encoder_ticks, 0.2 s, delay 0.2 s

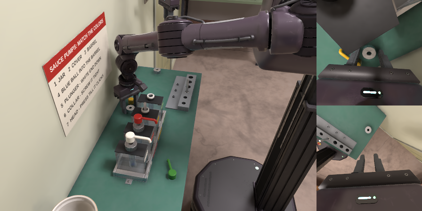R joints 121 58 -123 98 -81 15 -94, 485 -343 991, 0 1 -100, 65 -76 -1, 25. L joints 78 -4 -115 42 -65 9 103, 570 24 757, 0 1 -100, 59 80 0, 51. Torso joints 728. Base. Camera 277 792 1434, 17 -76 -63, -98 -22 0
3429,2712,647,3168,1122,2218,978,25,2937,2007,742,2521,1309,2152,3225,51,728,0,0,2048

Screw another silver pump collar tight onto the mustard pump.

3429,2712,647,3168,1122,2218,978,25,2937,2015,745,2534,1312,2146,3228,51,728,0,0,2048
